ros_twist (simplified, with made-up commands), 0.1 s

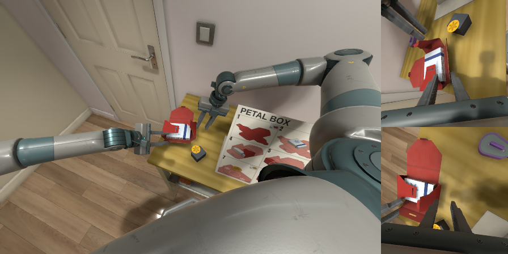R 480 -240 65, 3 29 -96, -43 -86 -28, 35. L 500 -51 35, 18 -68 -71, -78 34 -52, 36. Base. Head -22 55. Camera 122 -29 660, 52 -21 -83, -38 -93 0

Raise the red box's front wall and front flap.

right_twist: {linear: {x: 0.000, y: 0.000, z: 0.000}, angular: {x: 0.00, y: 0.00, z: 0.00}}
right_gripper: {position: 0.035}
left_twist: {linear: {x: 0.016, y: 0.083, z: 0.044}, angular: {x: -0.16, y: 0.32, z: 0.52}}
left_gripper: {position: 0.036}
cmd_vel: {linear: {x: 0.000, y: 0.000}, angular: {z: 0.00}}
head: {pan: 0.00, tilt: 0.00}
